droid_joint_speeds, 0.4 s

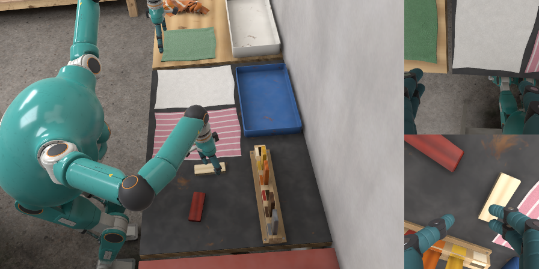R joints 127 70 -81 105 97 -86 -52, 544 -175 87, 15 -1 -99, -42 90 -7, 47, tips 0 -33 146, 12 31 147, -12 31 147. L joints 61 123 -7 110 -54 101 -60, 380 393 216, 0 0 -100, 0 -100 0, 126, tips 0 75 145, 12 -74 147, -12 -74 147. Torso joints 329. Base. Camera 557 -1050 1201, -3 67 -74, 100 -5 -8

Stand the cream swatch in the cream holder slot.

[-0.02, -0.23, -0.08, 0.03, 0.22, 0.02, 1.15, 0.63, 0.000, 0.000, 0.000, 0.000, 0.000, 0.000, 0.000, 0.000, 0.000, 0.00, 0.00, 0.01, 0.00, 0.00, 0.00, 0.00, 0.00, 0.000, 0.000, 0.000, 0.000, 0.000, 0.000, 0.000, 0.000, 0.000, -0.002, 0.000, 0.000, 0.000]
